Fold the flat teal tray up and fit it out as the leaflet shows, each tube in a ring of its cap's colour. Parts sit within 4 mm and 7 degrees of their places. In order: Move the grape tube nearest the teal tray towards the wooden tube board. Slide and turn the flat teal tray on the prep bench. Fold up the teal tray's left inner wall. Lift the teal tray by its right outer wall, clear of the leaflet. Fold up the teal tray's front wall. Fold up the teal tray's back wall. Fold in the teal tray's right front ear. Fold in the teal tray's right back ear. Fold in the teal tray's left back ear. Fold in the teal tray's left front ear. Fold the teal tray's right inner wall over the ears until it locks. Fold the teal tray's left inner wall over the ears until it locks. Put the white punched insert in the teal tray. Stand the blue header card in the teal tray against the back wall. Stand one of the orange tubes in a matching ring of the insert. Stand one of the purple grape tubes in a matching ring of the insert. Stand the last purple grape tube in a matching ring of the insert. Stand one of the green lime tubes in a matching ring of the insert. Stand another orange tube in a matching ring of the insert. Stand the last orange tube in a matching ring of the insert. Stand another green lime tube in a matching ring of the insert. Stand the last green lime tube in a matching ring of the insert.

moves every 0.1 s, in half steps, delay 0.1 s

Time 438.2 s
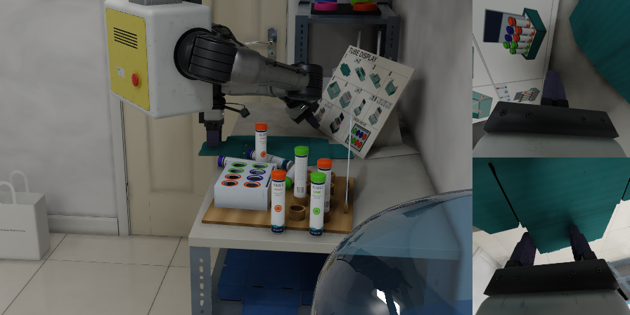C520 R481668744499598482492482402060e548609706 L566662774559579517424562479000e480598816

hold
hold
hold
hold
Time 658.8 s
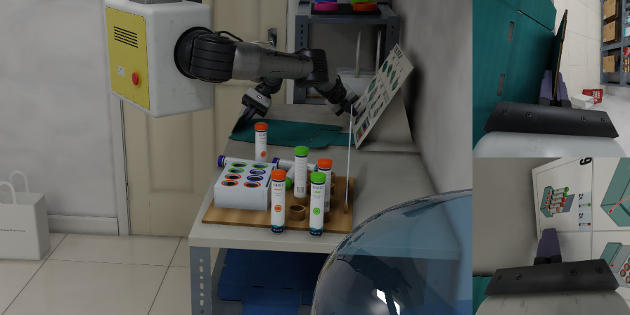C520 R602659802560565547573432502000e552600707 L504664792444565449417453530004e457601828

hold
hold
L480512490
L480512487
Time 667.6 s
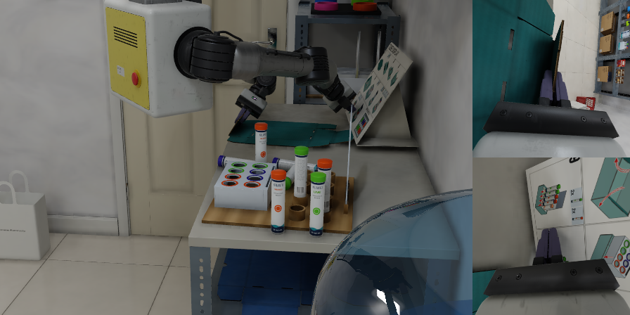C520 R600656803559563549572431502000e552598706 L500663784447564445417449521003e452601829

hold
R502504497
hold
hold
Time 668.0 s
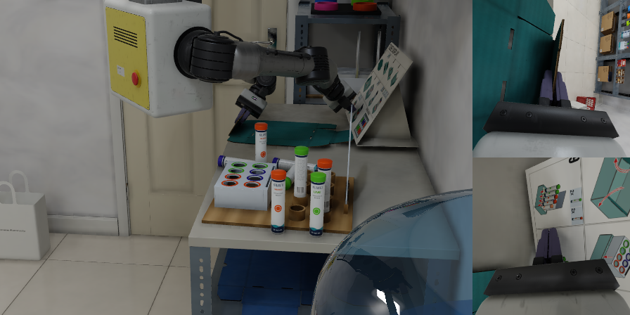C520 R600656803559563549572431502000e553598706 L500663784446564445417449521003e452601829

L499504494500498500500
hold
hold
hold
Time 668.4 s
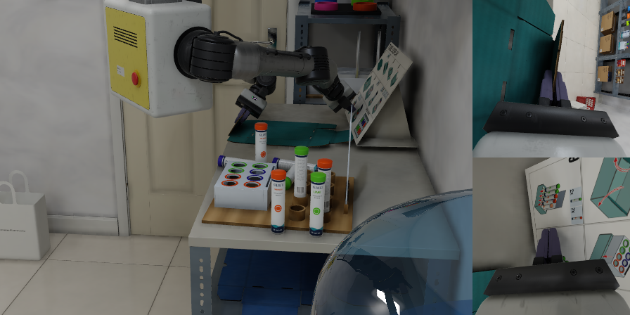C520 R600656803559564549572431502000e553598706 L500663784447564445417449521003e452601829

hold
hold
hold
hold
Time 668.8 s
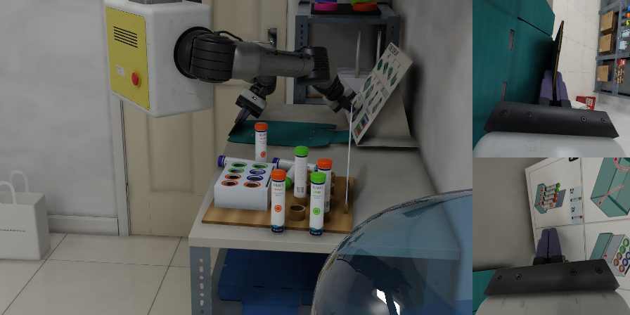C520 R600655803560563549572431502000e553598706 L500663784446564446417449521003e453601829

hold
hold
hold
hold
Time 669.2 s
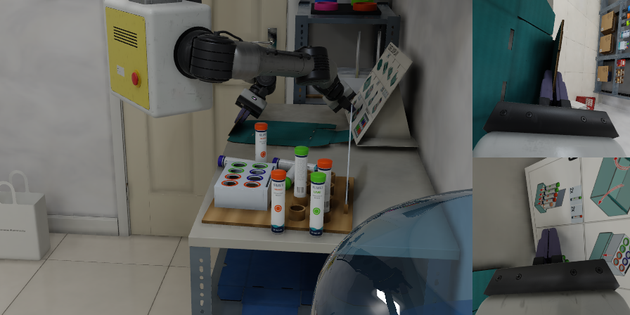C520 R600656803559564549572431502000e553598706 L500663784446564445417449521003e452601829

R506504499
R507504497 L497506493501498503500
R508506495 L496506491
R510506495 L495508490501498503500
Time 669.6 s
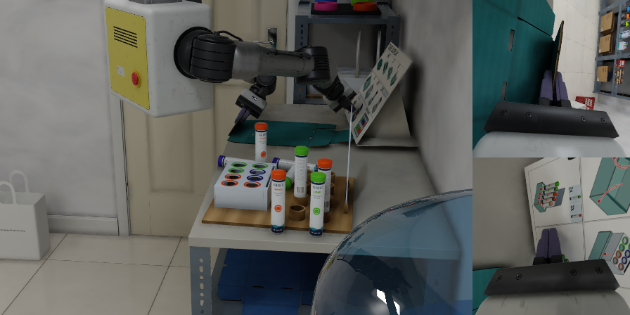C520 R600655803560563549572431502000e553598706 L500663784446564445417448521003e453601829

L493508489500498504500
R510508495 L493508489499498506500
R510508492 L490508489500498504500
R511508493 L489508488
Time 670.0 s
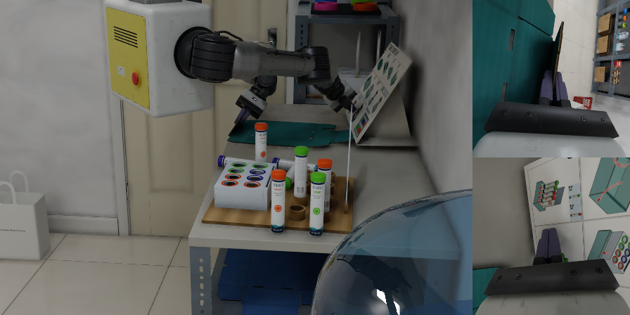C520 R600655803559563550572431502000e553598706 L500663784445564446418446519003e453601829

R512508491 L489508488497498505500
R514508492 L489510488499498506500
R515510491 L489510488
R515510491 L487510490497498505500
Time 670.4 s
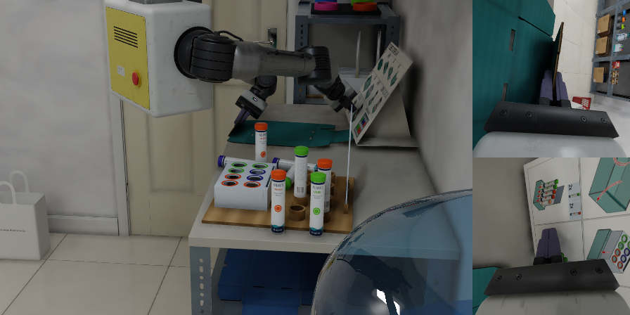C520 R600655803559564550572431502000e553598705 L500663783444562445419445519003e453602829

hold
hold
hold
hold
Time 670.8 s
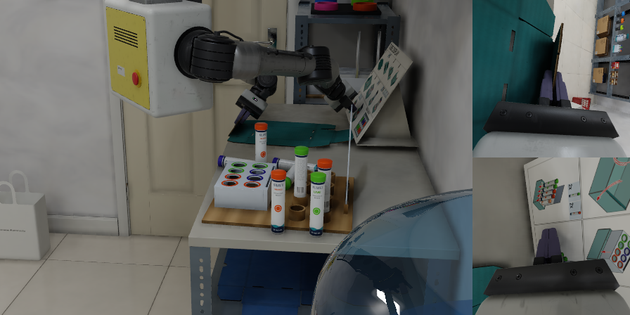C520 R601655803559564550572431502000e554597705 L500663783445563445419445519003e453602829

hold
hold
hold
hold
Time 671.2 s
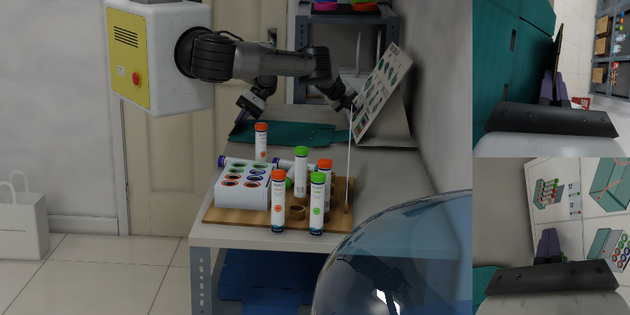C520 R601655803559564550572431502000e554598705 L500663783445563445419445519003e453602829

hold
L489510488
hold
L489510488497500505500
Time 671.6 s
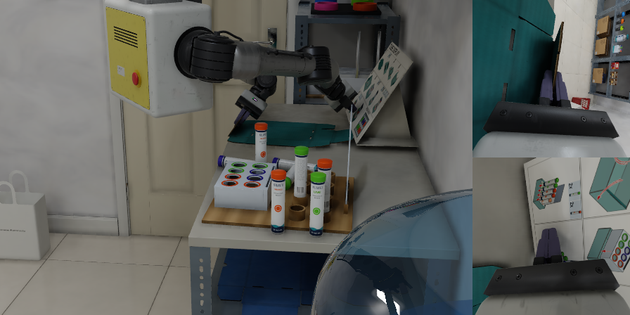C520 R601655803559564549572431502000e553598705 L500663783445562445419444518003e453602829

L487510487
R515510491 L485510486498500503500
L486510484
R516510489 L486510484497498505500
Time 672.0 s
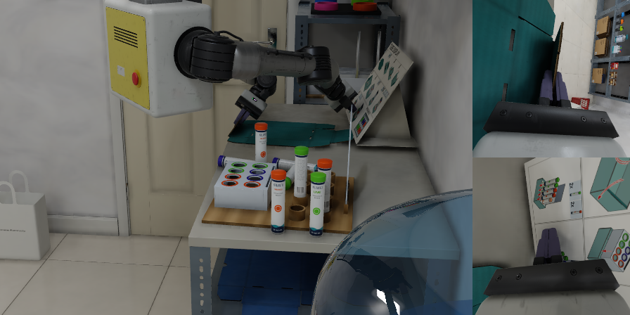C520 R601655803559564550572431502000e554597705 L500663782445563445419444518003e453602829

R518510490 L484510483
L482512484498498503500
R520512491 L482512484499498506500
hold
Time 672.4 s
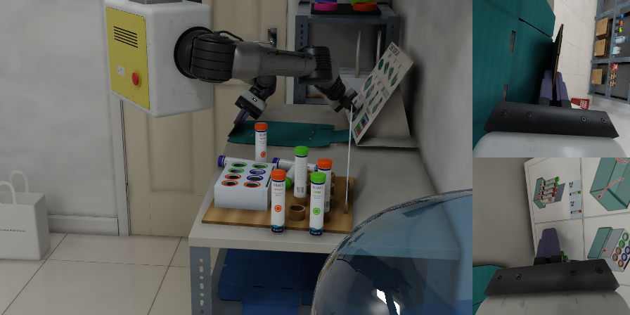C520 R601655802559564550573431502000e554597705 L500662782445562444419444517003e453602829

R521512489 L482514484
hold
R511528483 L473512486496498507500
R512526481
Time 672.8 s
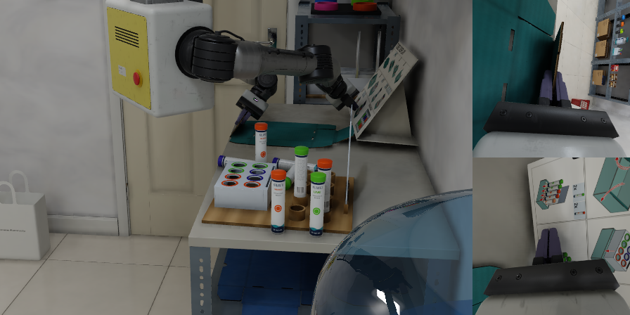C520 R602654803560563550572430502001e554597705 L500663781446562443419444516004e453602829

hold
L476510490
R516522486
hold
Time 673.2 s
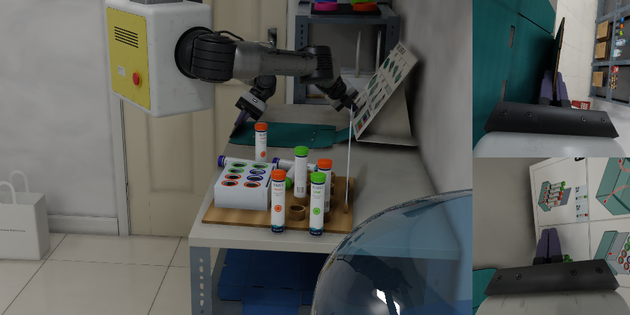C520 R601654802559563550572431502000e554597705 L500663780446562443418445517003e453602829

R494500499500500500500 L495502497499498502500
hold
hold
hold
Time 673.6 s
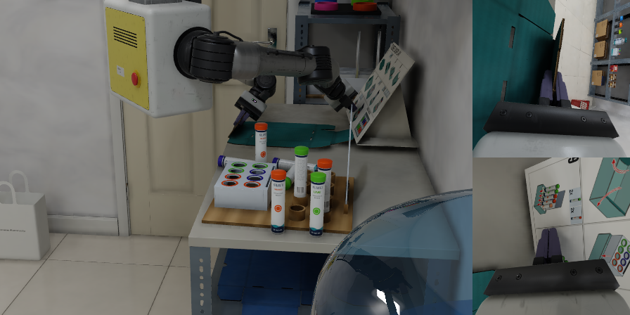C520 R600654802559563550572431502000e554597705 L499663780445561443419444517003e453602829

hold
hold
hold
hold
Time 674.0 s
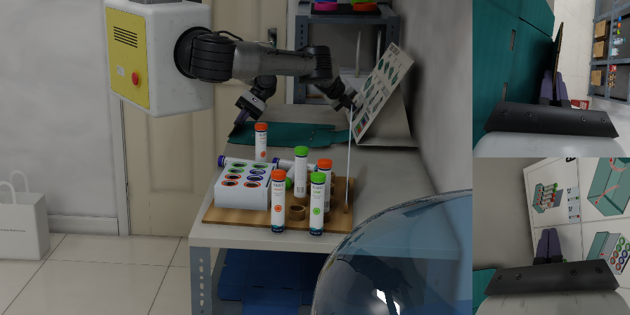C520 R600654802559563550572431502000e554597705 L500663781445561443419444518003e453602829

hold
R504504498 L499506494499496497500
hold
hold
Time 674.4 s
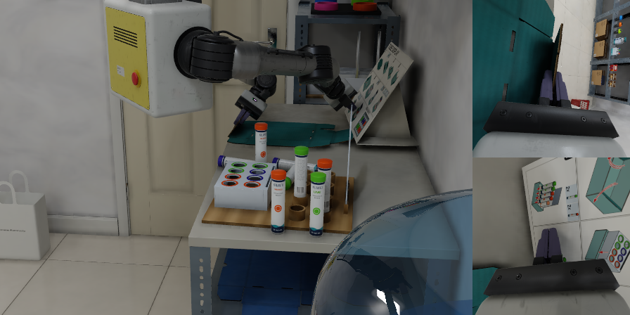C520 R600654802559563550572431502000e554597704 L500663781445562444419444517003e453602829

hold
hold
hold
hold
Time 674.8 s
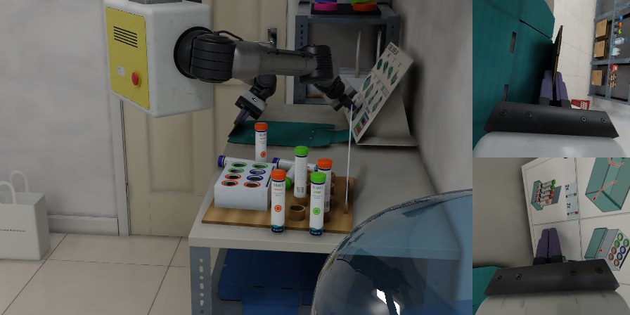C520 R600654802559563550572431502000e555596704 L500662781445562443419444517003e453602829

hold
hold
hold
hold
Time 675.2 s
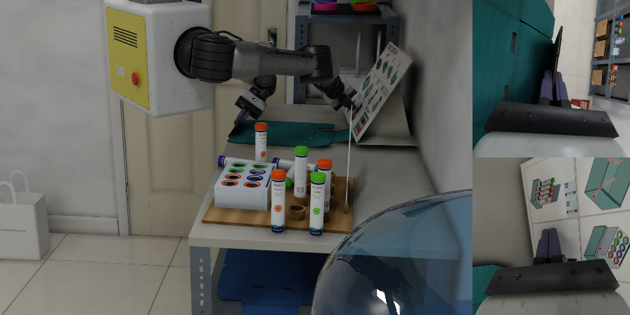C520 R600654802559563550572431502000e555596704 L500662781445562444419444517003e453602829

hold
hold
hold
hold
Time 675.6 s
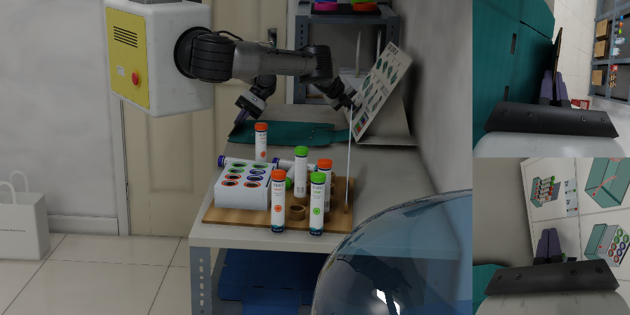C520 R600653802559563550572431502000e555596704 L500662781445562443419444517003e453602829

hold
hold
hold
R499500497500500500500 L499500494498500499500
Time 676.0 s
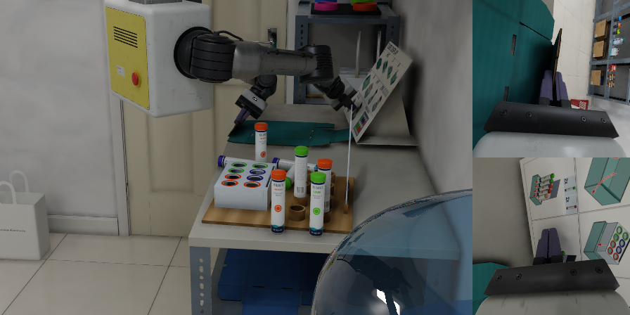C520 R600653802560563550572430502000e555596704 L500662781445562443419443517003e453602829

hold
hold
L499504497
hold
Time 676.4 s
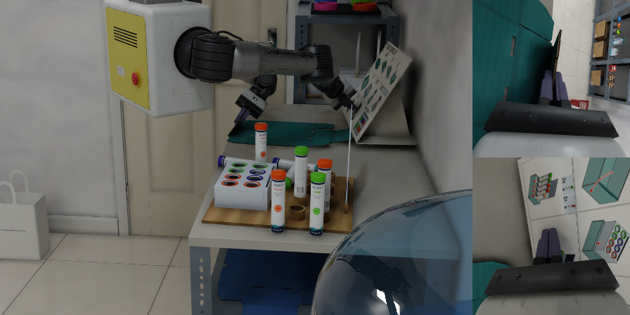C520 R600653802560563549572430502000e555596704 L500662781445561443419443517003e453602829

hold
hold
hold
hold
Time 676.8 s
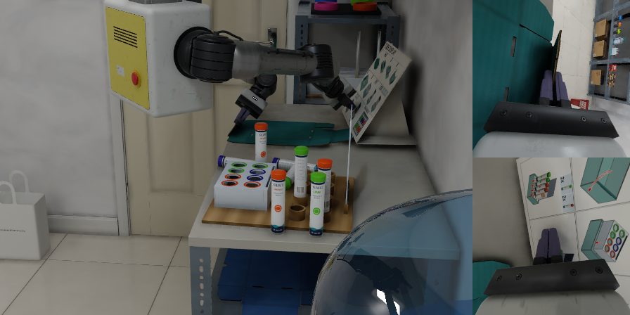C520 R599653802560563549572430502000e555596704 L500661782445561443419443517003e453602829

hold
hold
hold
hold
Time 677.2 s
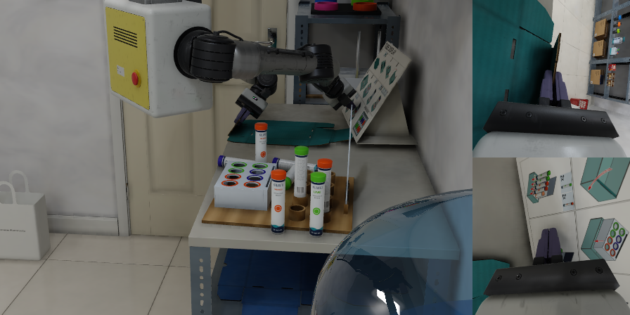C520 R599653802560563549572430502000e555596704 L500661781445561444420443518003e453602829

hold
hold
hold
R506504499
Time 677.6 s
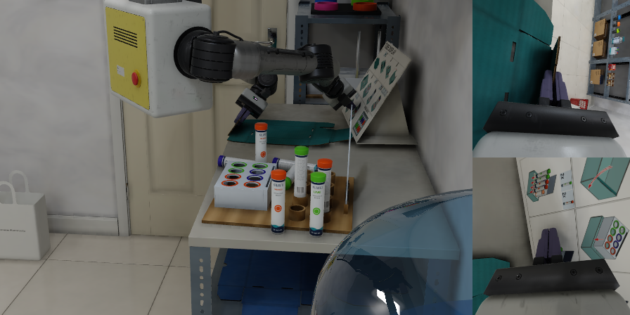C520 R600653802560563550572430502000e555596704 L500661781444561444420443518003e454602829

hold
hold
hold
hold
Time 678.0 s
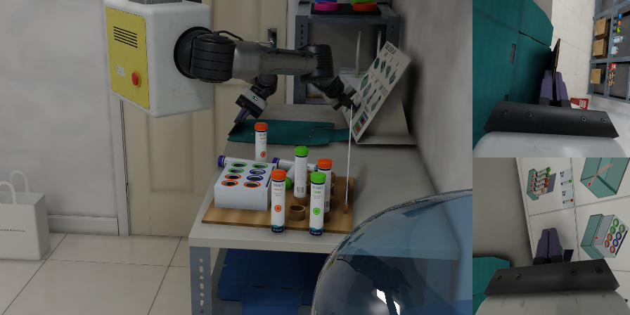C520 R600653802560563549572430502000e555596704 L500661781444561444420443518003e454602829

hold
hold
hold
hold
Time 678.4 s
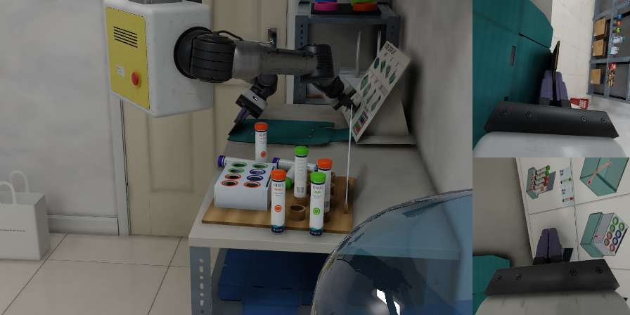C520 R600653802560563549572430502000e555596704 L500661781444561444420443518003e454602829

hold
hold
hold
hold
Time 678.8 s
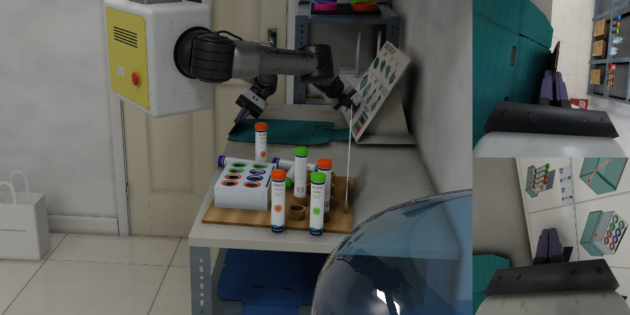C520 R600653802560563549572430502000e555596704 L500661782444561444420443518003e453602829

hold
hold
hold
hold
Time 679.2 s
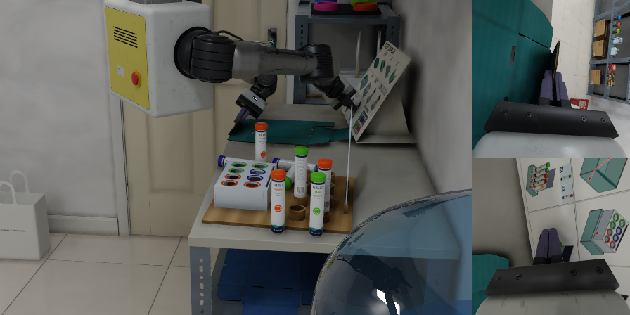C520 R600653802560563550572430502000e555596704 L500661781444561444420443517003e453602829

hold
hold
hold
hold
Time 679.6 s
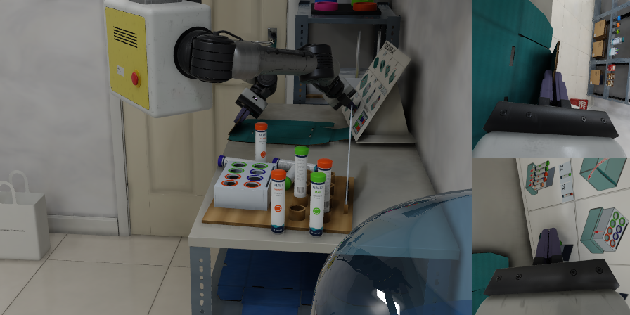C520 R600653802560563549572430502000e555596704 L500661782444561444420443517003e453602829

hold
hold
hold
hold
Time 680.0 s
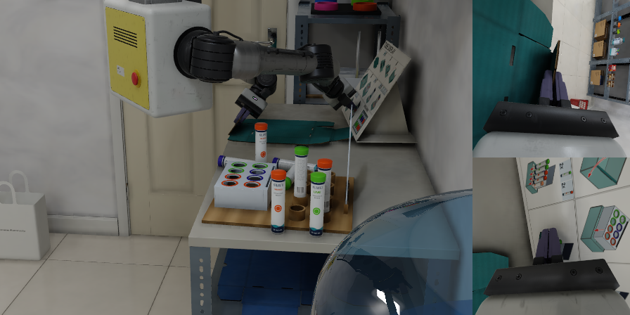C520 R600653802560563549572430502000e555596704 L500661782444561444420443517003e453602829

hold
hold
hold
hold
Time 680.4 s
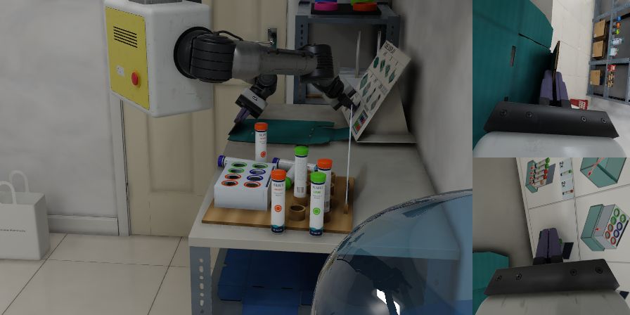C520 R600653802560563549572430502000e555596704 L500661782444561444420443517003e453602829

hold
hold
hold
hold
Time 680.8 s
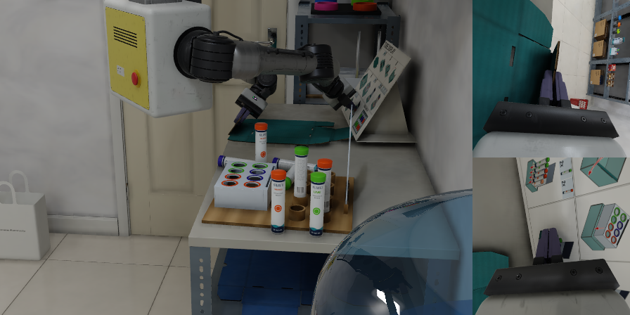C520 R600653802560563549572430502000e555596704 L500661782445561443420443517003e453602829

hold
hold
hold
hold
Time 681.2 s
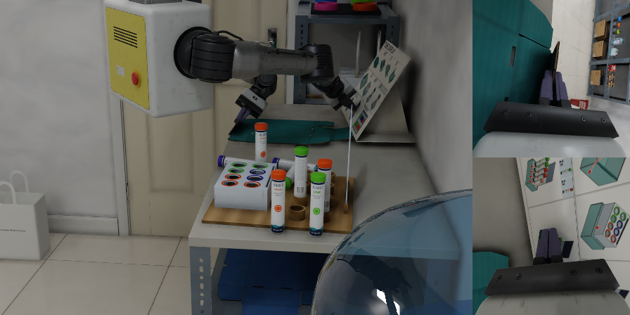C520 R600653802560563549572430502000e555596704 L500661782444561444420443517003e453602829

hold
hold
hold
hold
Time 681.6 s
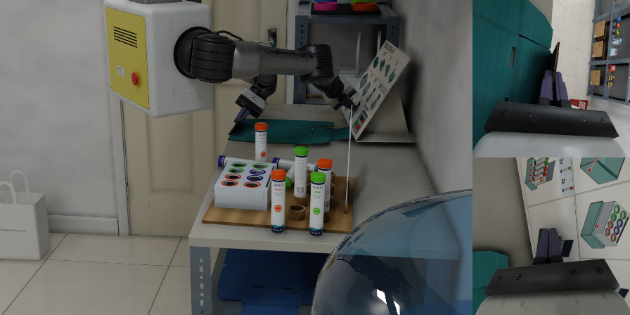C520 R600653802560563549572430502000e555596704 L500661782445561444420443517003e453601829

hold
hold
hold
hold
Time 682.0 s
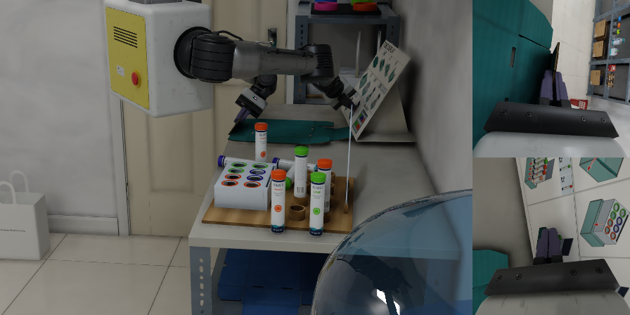C520 R599653802560563549572430502000e555596704 L500661782444561444420443517003e453601829

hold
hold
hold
R490510496500500500500 L501502494498500499519
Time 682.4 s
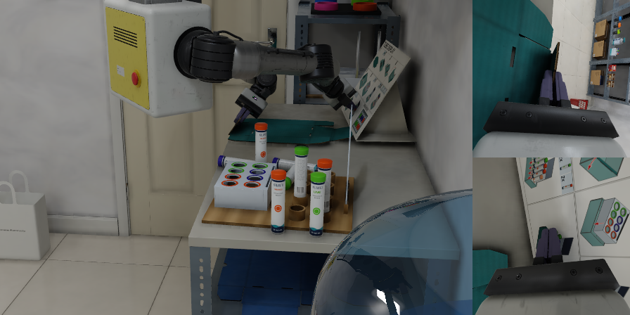C520 R599653802560563549572430502000e555596704 L500661782445561444420443517003e453601829

R479516492497502501500 L504498498
R479520489497504501500 L506492501
R489518491497504501500 L507488507
R500512496 L507488507
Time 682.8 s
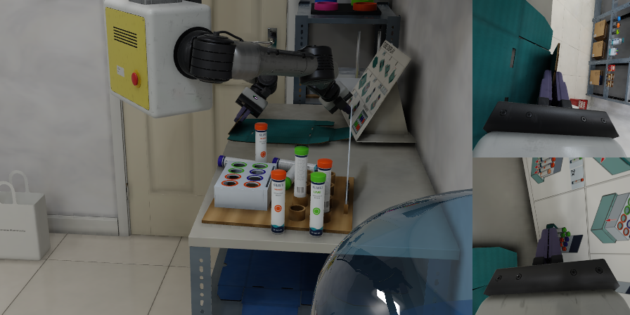C520 R596657800561564546572430501000e555597703 L500660782445561443420443517013e453601829

R507506500 L506492509498500499500
R509502501 L508496517498502499500
R512502500 L509498527499504497500
R513502501 L512498531499504497500
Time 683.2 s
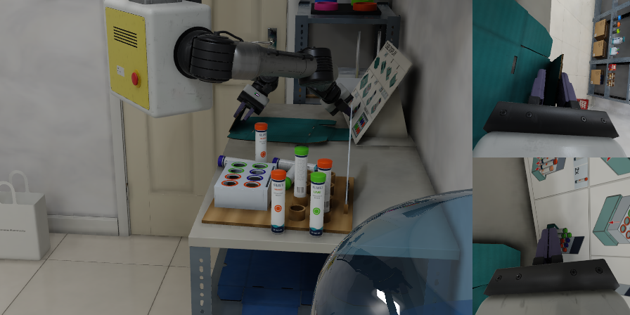C520 R598658800561564546572430501000e555598704 L502659786445561444419444518022e454600829

R512504503 L512500533499504497500
R511502502 L512500533499506497500
R510502499 L512500533499506497500
R512504500 L513500532498504496500
